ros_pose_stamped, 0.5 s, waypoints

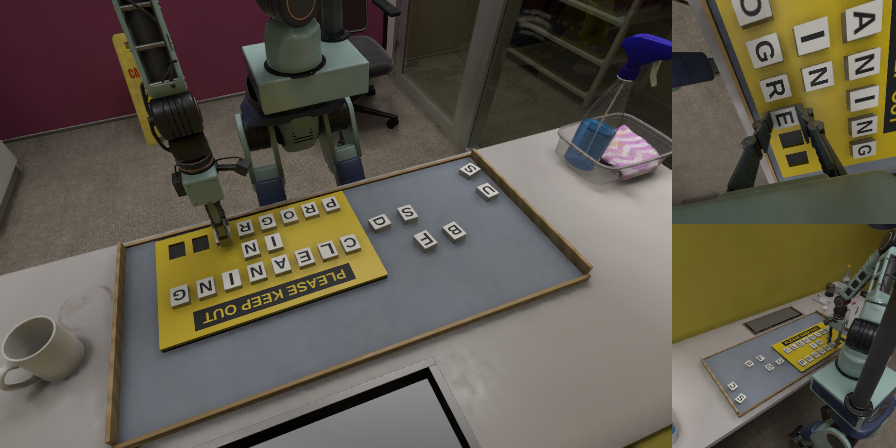R 315 -265 800, 0 0 -100, 100 1 0, 41. Base. Camera 904 -190 1400, -64 20 -74, 33 94 -4
pose: {position: {x: 0.3149, y: -0.2650, z: 0.7997}, orientation: {x: 0.705, y: 0.709, z: -0.001, w: 0.000}}
gripper: {position: 0.0408}
base: {forward: 0.0000, left: 0.0000, turn_left: 0.000}

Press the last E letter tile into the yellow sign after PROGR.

pose: {position: {x: 0.3149, y: -0.2650, z: 0.8007}, orientation: {x: 0.705, y: 0.710, z: -0.002, w: 0.000}}
gripper: {position: 0.0558}
base: {forward: -0.0002, left: 0.0001, turn_left: 0.000}
